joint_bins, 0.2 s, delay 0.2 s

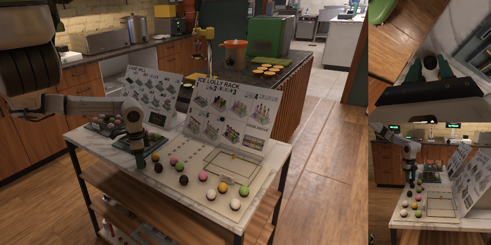R joints -95 62 113 108 -56 -79 8, 620 175 855, 0 0 -100, 49 87 0, 42. Torso joints 547. Base. Camera 279 -555 1450, 55 69 -47, 77 -64 -4

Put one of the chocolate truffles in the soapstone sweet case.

128 128 128 128 128 128 128 99 128 128 128 128
